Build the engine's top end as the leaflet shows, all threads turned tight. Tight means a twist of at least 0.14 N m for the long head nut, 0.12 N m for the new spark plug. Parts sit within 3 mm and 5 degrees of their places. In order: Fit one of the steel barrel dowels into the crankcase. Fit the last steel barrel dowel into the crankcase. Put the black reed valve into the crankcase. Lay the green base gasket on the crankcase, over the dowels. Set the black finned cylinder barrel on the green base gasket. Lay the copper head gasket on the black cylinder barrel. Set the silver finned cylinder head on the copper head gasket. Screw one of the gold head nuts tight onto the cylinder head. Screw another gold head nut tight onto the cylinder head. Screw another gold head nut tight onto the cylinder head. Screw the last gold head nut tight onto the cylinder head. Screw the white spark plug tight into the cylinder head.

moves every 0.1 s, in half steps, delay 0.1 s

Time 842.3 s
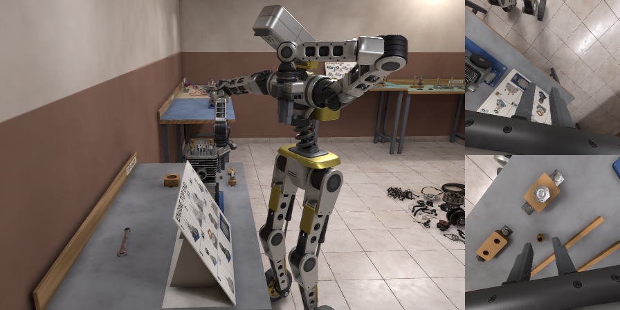C519 R485662657500600500453500412032e489568718 L539569524500600500549500413024e609514507

R500506500
hold
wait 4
R498500499
hold
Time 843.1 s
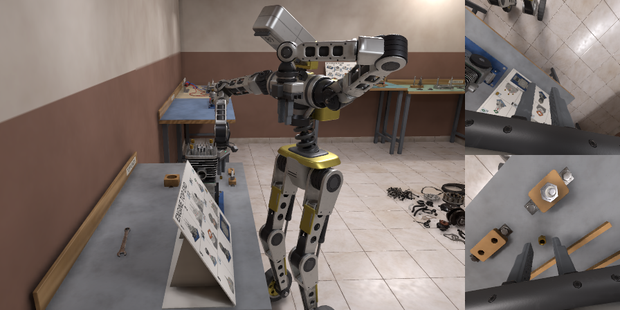C519 R485664658500600500457500410032e489569718 L539569524500600500549500413024e609514507

hold
hold
R500514500500502500500
R501528503500504500500
R501530503
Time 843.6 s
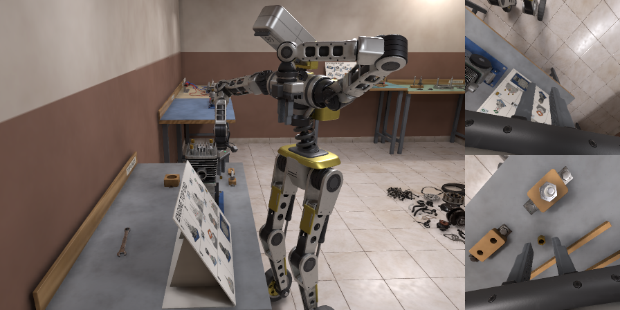C519 R485665658500600500457500410032e488570717 L539569524500600500549500413024e609514507

R502524501
R500514500
R500504500
hold
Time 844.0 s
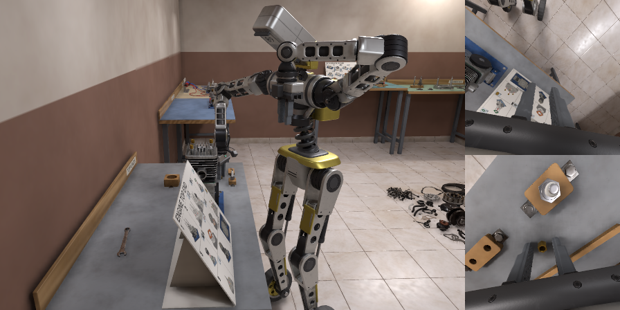C519 R485670658500600500456500410032e488572716 L539569524500600500549500413024e609514507

R500500500500500500468
R500500500
hold
hold
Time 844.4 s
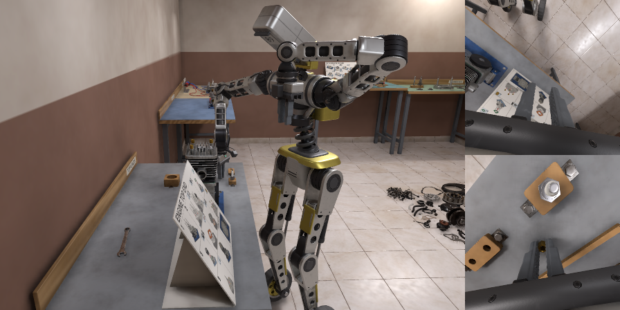C519 R485670658500600500456500410012e488572716 L539569524500600500549500413024e609514507

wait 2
R500478496500494500500
R501456487501486498500
R502434467499476497500e490478497
R505420450499466497500e481480485
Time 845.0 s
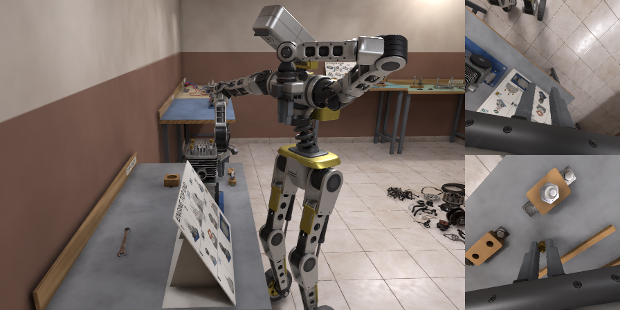C519 R485666657500600500460500408012e488570716 L539569524500600500549500413024e609514507

R505410438499460497500
R504410431500460496500
R503410429500460496500
R503410429500460496500
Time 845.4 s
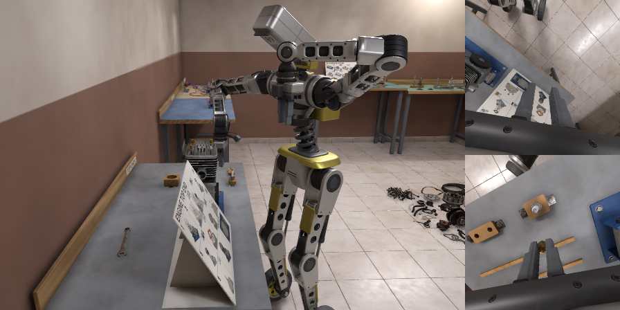C519 R486648644502600500486500401012e483567712 L539569524500600500549500413024e609514507

R501412428499458497500
R501414425499458497500
R499416424501458498500
R497418423501458498500e461470414
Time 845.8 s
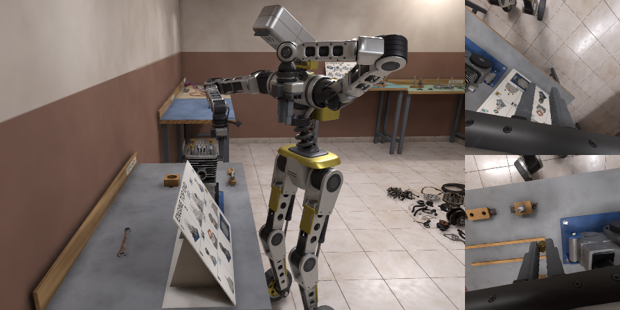C519 R487629629505600501517500401012e474564699 L539569524500600500549500413024e609514507

R496420420501458498500e465464414
R495422419501458498500
R492426415500456500500
R491430410497456501500
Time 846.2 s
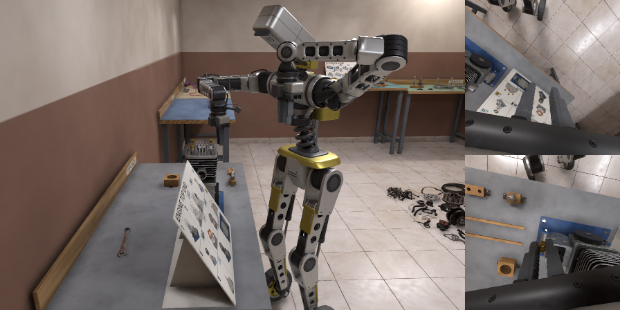C519 R486611612505600504546501411012e467558681 L539569524500600500549500413024e609514507

R488436406497456501500
R483444403497458501500
R480458397496460503500
R477472393495462504500
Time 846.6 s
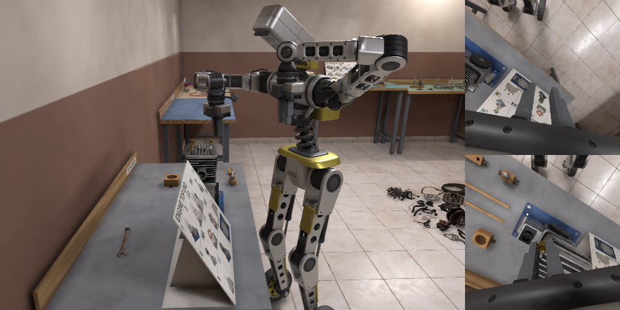C519 R483597592504600504572500431012e465551660 L539569524500600500549500413024e609514507

R477492398494468506500
R477510409494476503500
R482524437496486503500
R491530467496494503500
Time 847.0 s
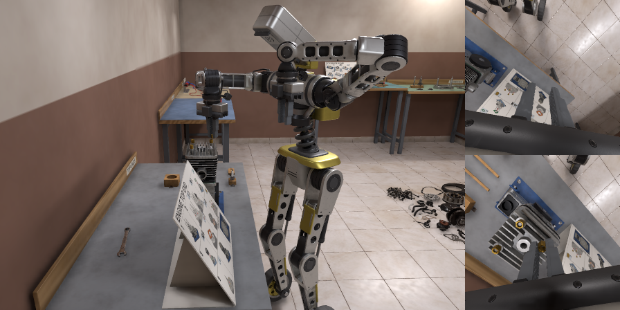C519 R479594571501600502587500450012e469549641 L539569524500600500549500413024e609514507

R497522489
hold
hold
hold
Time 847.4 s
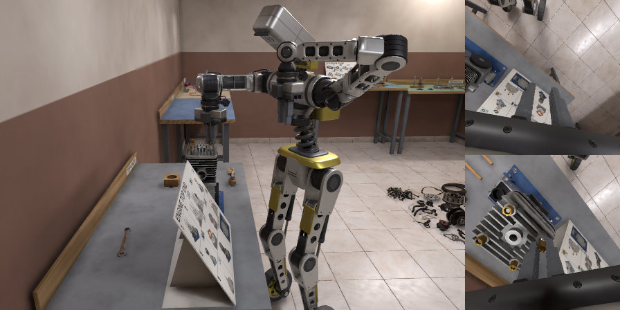C519 R478598567500600500588500452012e471551638 L539569524500600500549500413024e609514507

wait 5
R499502502
R497506501
R497508501
R498510499
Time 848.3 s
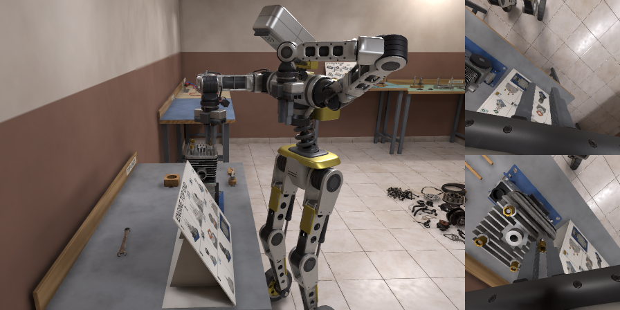C519 R477599567500600500588500452012e470551639 L539569524500600500549500413024e609514507

R500510500
R500512500
R498510499
R498512499
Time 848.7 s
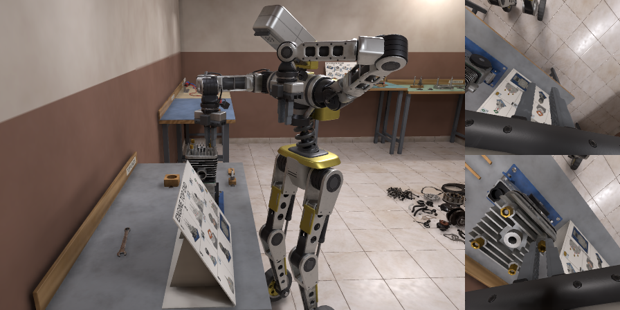C519 R478601567500600500588500452012e470552639 L539569524500600500549500413024e609514507

R498516499
R498518499
R498502499
hold
hold
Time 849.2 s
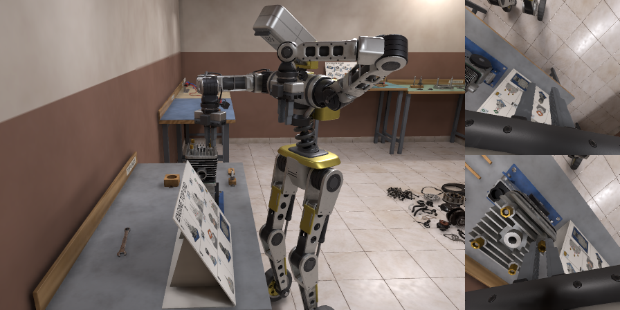C519 R477601567500600500588500452012e470552638 L539569524500600500549500413024e609514507

hold
hold
hold
R500502500502546501500
R500502500502592501500
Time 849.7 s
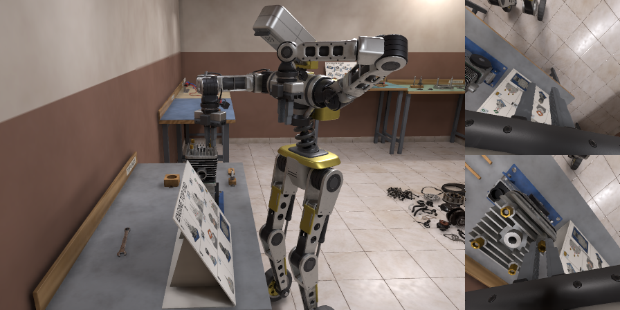C519 R477601567500600500586500449012e470552638 L539569524500600500549500413024e609514507

R500502500500612500500
R500502500500612500500
R500502500500612500500
R500502500500612500500
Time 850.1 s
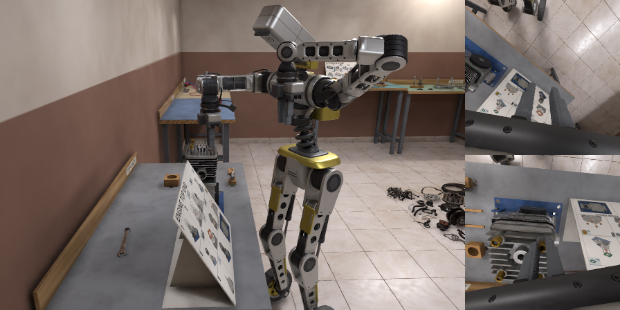C519 R478601567500600500523500403012e470552638 L539569524500600500549500413024e609514507

R500502500500612500500
R500502500502612501500
R500502500502612501500
R500502500500612500500
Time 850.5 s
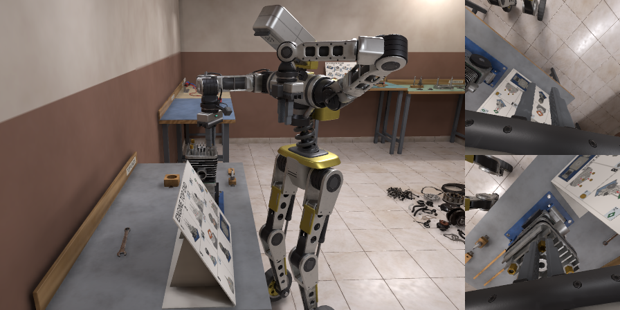C519 R478601567500600500445501417012e470552638 L539569524500600500549500413024e609514507

R500502500499612502500
R500502500502612501500
R500502500500612500500
R500502500500612500500
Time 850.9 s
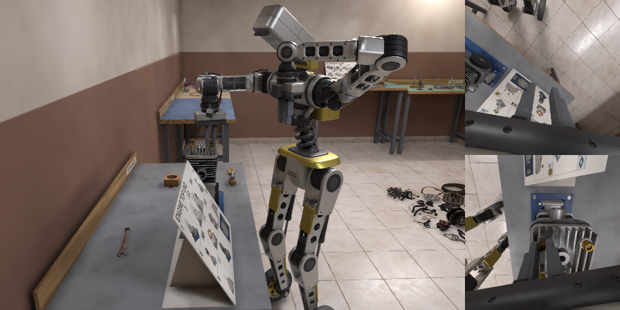C519 R477601567500600500401500483012e470552638 L539569524500600500549500413024e609514507

R500502500500612500500
R500502500502614501500
R500502500502614501500
R500502500500612500500
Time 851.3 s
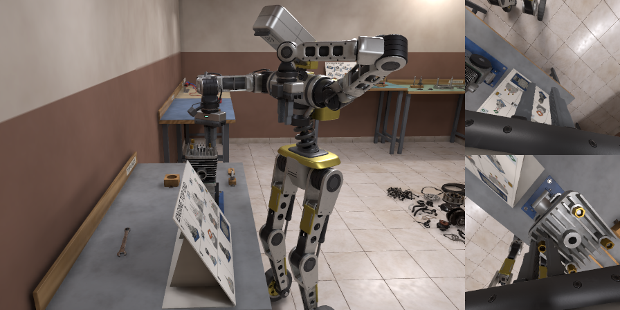C519 R477601567500600500421500561012e470552638 L539569524500600500549500413024e609514507

R500502500499612502500
R500502500502612501500
R500502500502612501500
R500502500500612500500
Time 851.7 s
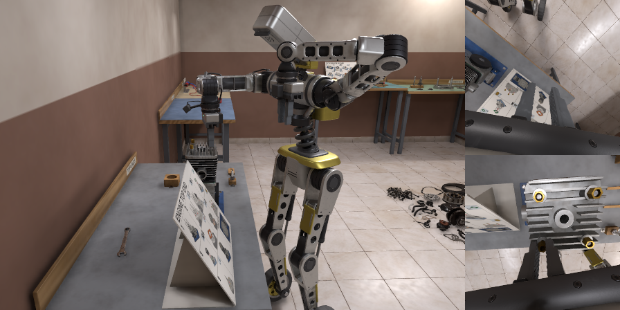C519 R477601567500600500491500600012e470552638 L539569524500600500549500413024e609514507

R500502500500612500500
R500502500500612500500
R500502500500612500500
R500502500502606501500
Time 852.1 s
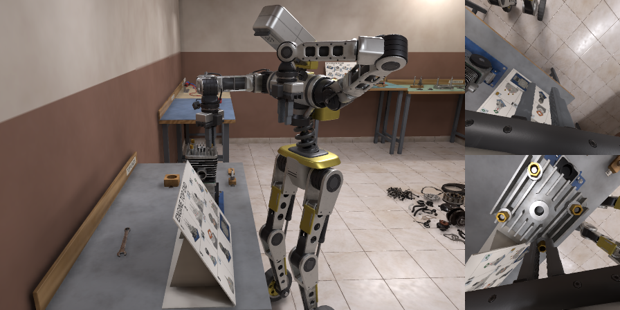C519 R477601567500600500566500575012e470553638 L539569524500600500549500413024e609514507

R500502500502568501500
hold
hold
R500502500500500500500
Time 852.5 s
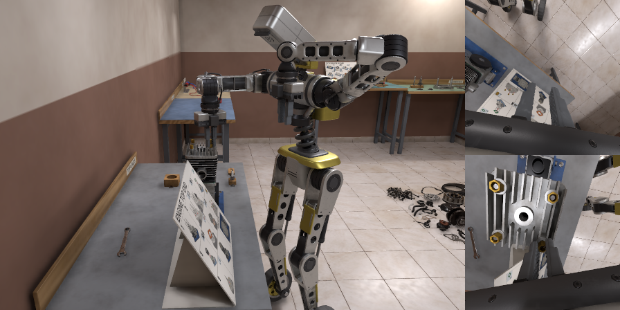C519 R477601567500600500591500542012e470553638 L539569524500600500549500413024e609514507

hold
hold
R500502500500498500510
hold
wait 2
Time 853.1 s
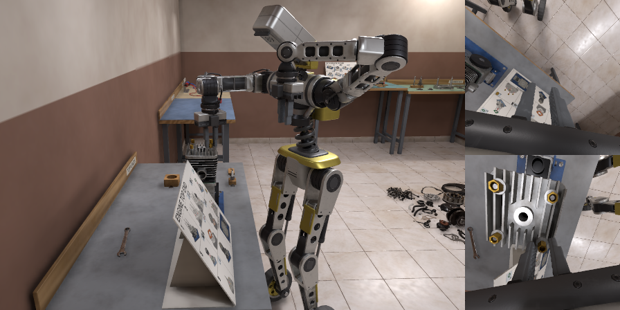C519 R478601567500600500590500543022e470553638 L539569524500600500549500413024e609514507

R500500500500492500500
R500500500500452500500
R500500500500408500500
R500500500500386500500
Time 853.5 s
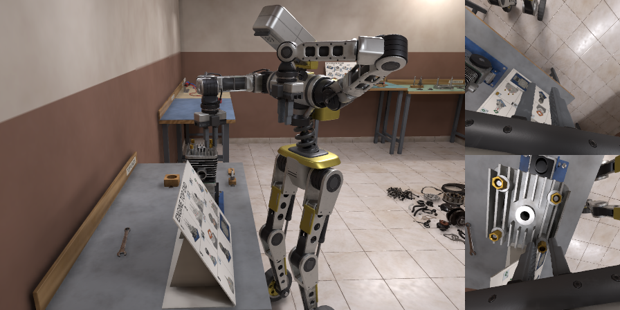C519 R478601567500600500584500555022e470553638 L539569524500600500549500413024e609514507

R500500500500380500500
R500500500500380500500
R500500500500380500500
R500500500500380500500
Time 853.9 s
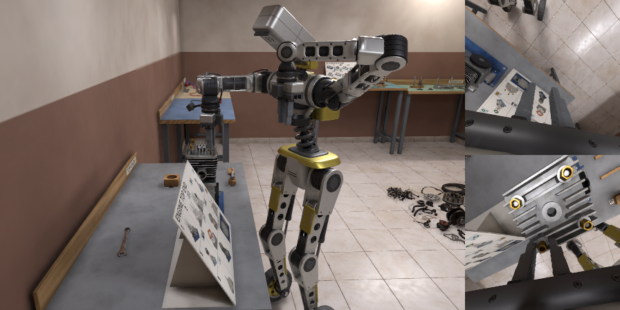C519 R478601567500600500514500599022e470553638 L539569524500600500549500413024e609514507

R500500500500380500500
R500500500501382498500
R500500500501382498500
R500500500500380500500
